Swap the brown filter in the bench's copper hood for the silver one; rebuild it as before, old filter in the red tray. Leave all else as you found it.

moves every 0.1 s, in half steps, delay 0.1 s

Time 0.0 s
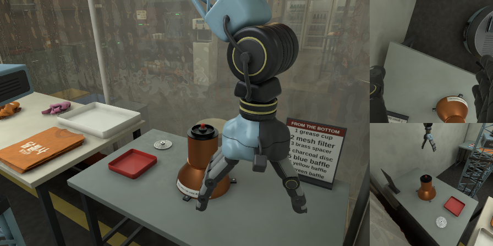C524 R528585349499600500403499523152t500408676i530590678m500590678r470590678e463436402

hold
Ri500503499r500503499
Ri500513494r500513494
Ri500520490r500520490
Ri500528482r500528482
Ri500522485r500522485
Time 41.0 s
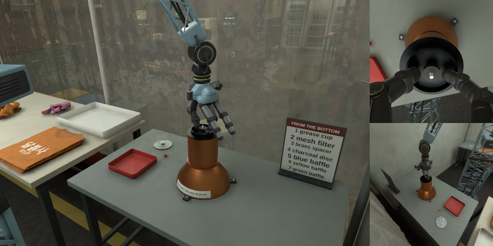C524 R513605474500600500553500415035t500470676i530624657m500528678r470625657e451440456

R499500502500576500500t500504500
R500500500t500506498i500498501m500491498r500498502
R501500498500472500500t500516495i500494505m500477492r500493506
R501500498500422500500t500521492i500493506m500469487
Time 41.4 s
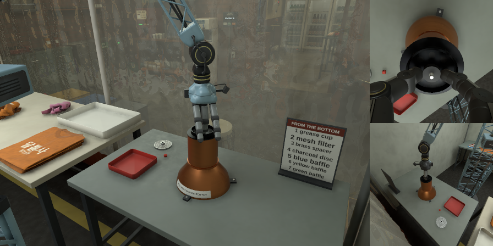C524 R513605474500600500513500401026t500474675i530623658m500524677r470624658e447441463

R501500498498392499500t500517494i500492506m500475490r500492506e528490447
R500500500498386499500t500515495i500492506m500479492r500492506
R500498500500386500500t500511497i500492506m500484495r500492506
R500498500502388501500t500508497i500492505m500488496r500492505
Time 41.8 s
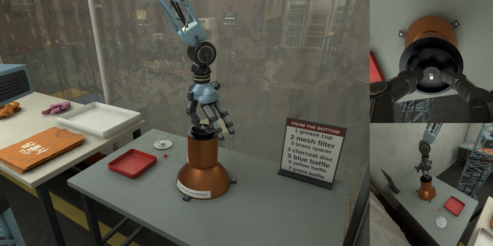C524 R513606474500600499575499434024t500475675i530614665m500522677r470614665e452440455

R500500500500388500500t500507498i500492505m500490497r500492505
R500500500500388500500t500505499i500492505m500493498r500492505
R499500502500388500500t500504499i500492505m500495498r500492505
R499500502500388500500t500503499i500493504
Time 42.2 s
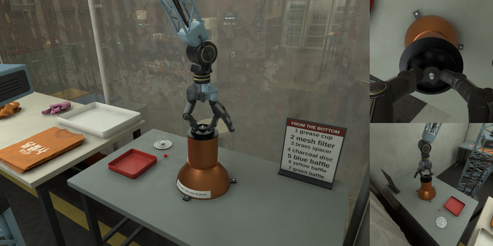C524 R514605474500600500599500517025t500475676i530604672m500524678r470604672e458440442

R499500502500388500500i500498501m500495498r500498501
R499500502500388500500t500504499i500502499m500493498r500501499e526510438
R497500501500388500500t500506498i500501500m500490497r500500499
R498500499500388500500t500508498i500497501m500487496r500497501
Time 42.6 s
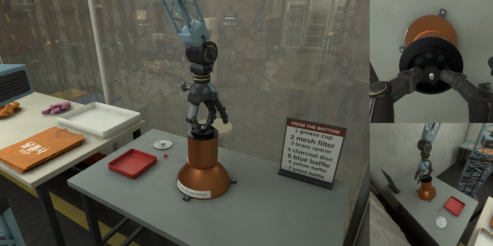C524 R514605474501600500566500575026t500475675i530602673m500524678r470602673e461441434

R497500501500388500500i500495502r500495502
R497500501499388502500m500488496r500495502
R497498501499390502500t500506498i500497502m500490497r500496502
R497500501500392500500t500505499m500493498
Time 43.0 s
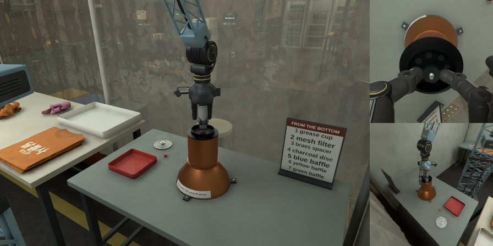C524 R514605474500600500493500600025t500475676i530597675m500523677r470597675e466444423

R496500500500394500500t500504499i500499500m500494499r500501500e521524443
R497500498500396500500t500504499i500503498m500495499r500504499
R497500498500398500500t500504499i500506497m500496499r500506497
R497500498500398500500t500503499i500509496m500497499r500508496
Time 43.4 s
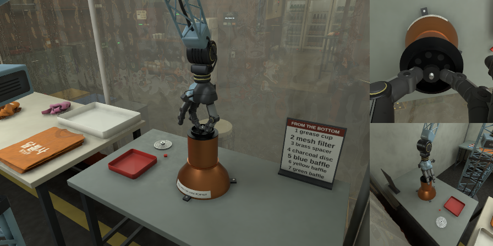C524 R514605474500600500428500569026t500474676i530597675m500524678r470599675e470448412

R497500498500400500500t500502499i500510495m500498499r500510494
R498500499500400500500i500510494m500499499r500510494e516532454
R498500499500402500500i500510494m500499500r500510494e519542446
R498500499500404500500t500504499i500507495m500497499r500507495
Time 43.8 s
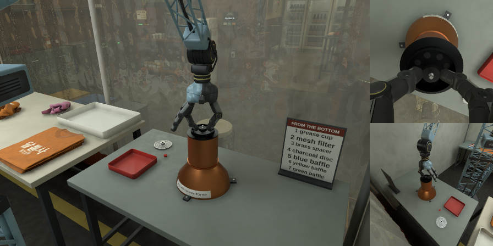C524 R514605474500600500400500506027t500473676i530609669m500524678r470609669e473453404

R498500499500406500500t500506498i500501499m500493498r500501499e513538452
R498500499500408500500t500503499i500498501m500496499r500498501e517554442
R498500499500410500500t500499500i500498502m500501500r500497502e516564435
R498500499500418500500e511550451
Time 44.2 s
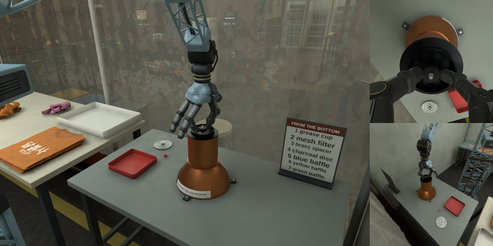C524 R514605474500600500417500444027t500473676i530612667m500524678r470612666e476462393

R498500499500448500500t500499500m500502500r500499501
Rt500499500m500502500
Rt500499500i500501499m500502500
Rt500498500i500502498m500502500
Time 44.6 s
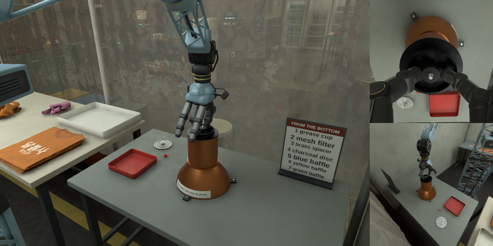C524 R514605474500600500439500421031t500471676i530612668m500526678r470611668e477469386

Rt500498500i500503498
R499500502500522500500
R499498502500556500500i500504497r500502499e497486512
R499498502500582500500i500505496m500501500r500507495e490458539
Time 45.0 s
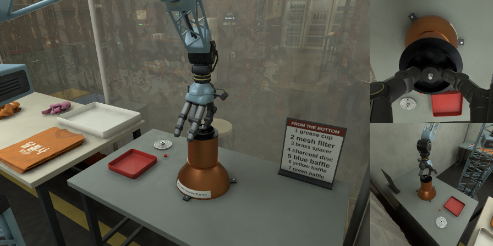C524 R513605474500600500431500428035t500469676i530612667m500527678r470611668e477468387

R498498499500592500500i500505496r500510492e479422576
R500496500500596500500i500506495r500510492e470408603
R501494503500598500500i500506495r500507494
R502496501500598500500i500512490r500504496
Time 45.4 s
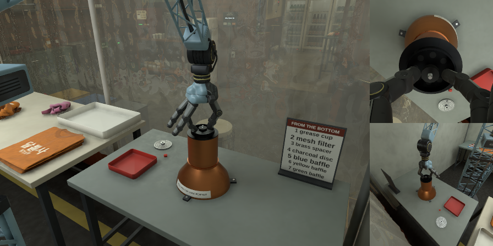C524 R513605474500600500401500484036t500469676i530613666m500528678r470621660e474456400

R500498496499598502500i500512490r500502498
R501500498499600502500
R499500502500602500500i500504496r500501499
R499500502500604500500
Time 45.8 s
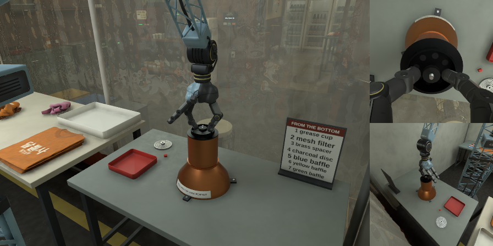C524 R513605474500600500414500551036t500469676i530624657m500528678r470624657e470449411

R498498499500606500500e483478548
R500500500499610502500
R500500500499612502500
R499500502500612500500
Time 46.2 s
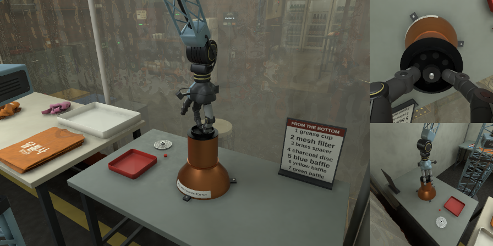C524 R514605474500600500472500596036t500469676i530625657m500528678r470624657e466444421

R497498501500612500500
R498498499500612500500
R498500499500612500500
R500500500500612500500
